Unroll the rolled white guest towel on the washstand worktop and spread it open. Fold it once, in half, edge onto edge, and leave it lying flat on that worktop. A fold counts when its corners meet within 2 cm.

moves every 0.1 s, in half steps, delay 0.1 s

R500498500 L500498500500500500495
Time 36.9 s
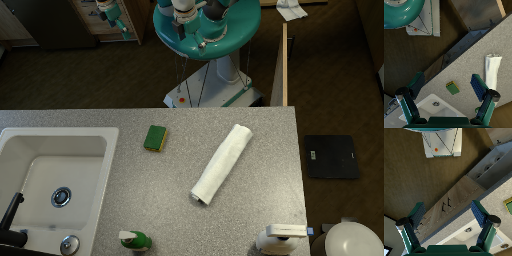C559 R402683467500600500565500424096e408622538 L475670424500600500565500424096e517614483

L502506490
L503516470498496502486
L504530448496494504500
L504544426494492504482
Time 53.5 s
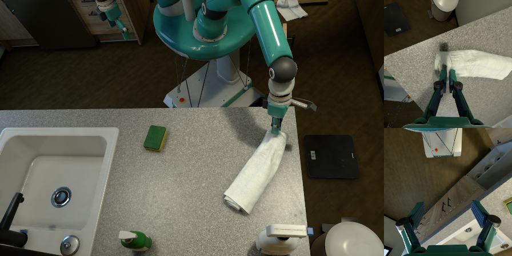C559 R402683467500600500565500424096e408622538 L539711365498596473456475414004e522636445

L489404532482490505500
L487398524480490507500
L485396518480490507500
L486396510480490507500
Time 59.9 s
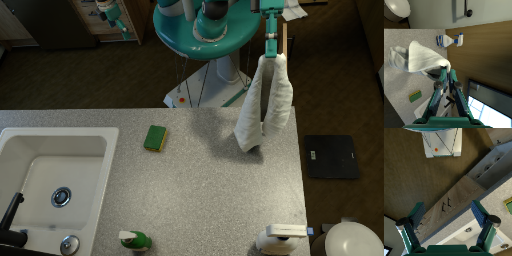C559 R402683467500600500565500424096e408622538 L528626368494564424484424437004e514615477

hold
hold
hold
hold
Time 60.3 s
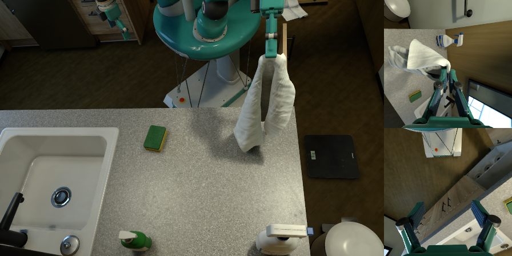C559 R402683467500600500565500424096e408622538 L528626368494564424484424437004e514615477

hold
hold
hold
hold
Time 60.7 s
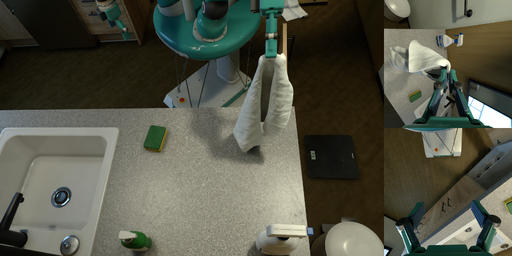C559 R402683467500600500565500424096e408622538 L528626368494564424484424437004e514615477

hold
hold
hold
hold
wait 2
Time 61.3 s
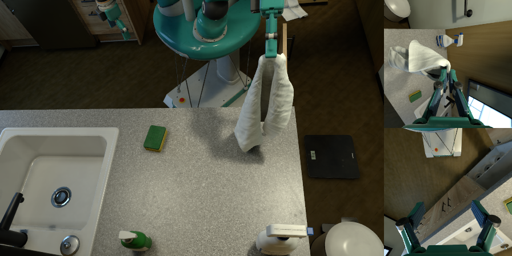C559 R402683467500600500565500424096e408622538 L528626368494564424484424437004e514615477

hold
hold
hold
hold
L504496500500502496500
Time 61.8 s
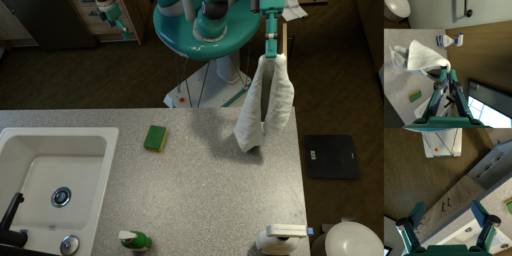C559 R402683467500600500565500424096e408622538 L528626368494564424484424437004e514615477

L506494498500506490500
L510492496501510480500
L512490496501514472500
L512490494501518470500
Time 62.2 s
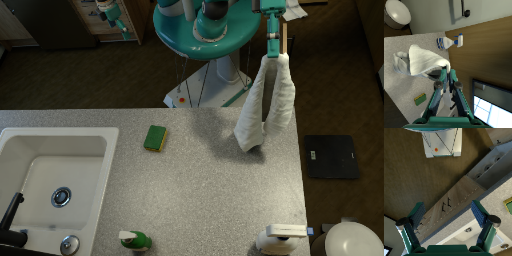C559 R402683467500600500565500424096e408622538 L530625367497565424472427438004e515616475

L514490494501518468500
L516490495501518466500
L514488494501518466500
L514488494501518466500
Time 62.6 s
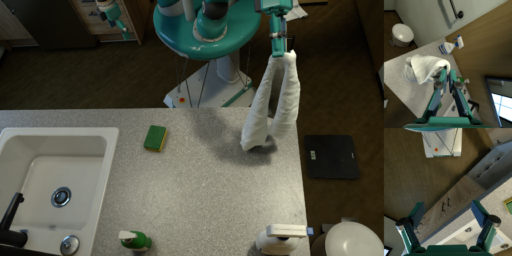C559 R402683467500600500565500424096e408622538 L533623366503566425447438443004e515617472

L516488495501518466500
L516488495501518466500
L514490494503518468500
L510496494503518468500
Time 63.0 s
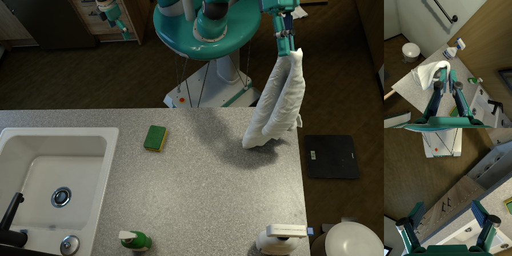C559 R402683467500600500565500424096e408622538 L536621364509566425426455451004e515618469

L506506494505518470500
L494532500513520476500
L482558501519520483500
L470580503524518489500
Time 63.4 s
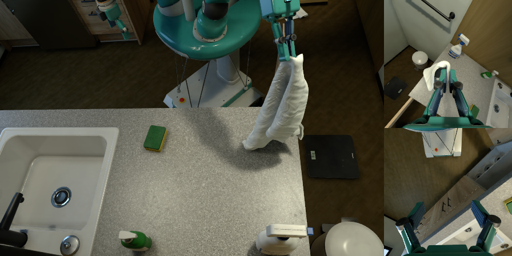C559 R402683467500600500565500424096e408622538 L536627364512569429412475461004e515619468

L462592509528516491500
L456596513530514493500
L451592516528510495500
L447590520526504495500
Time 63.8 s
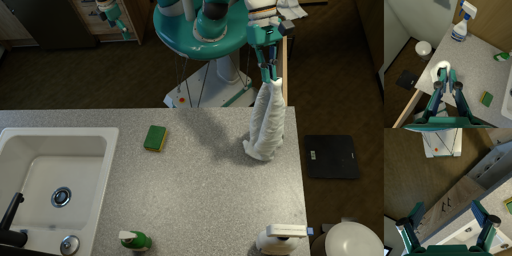C559 R402683467500600500565500424096e408622538 L527647365510582443406488467004e514618468

L443586524526498495500
L441586524526496497500
L443586524526498497500
L443584524524498497500
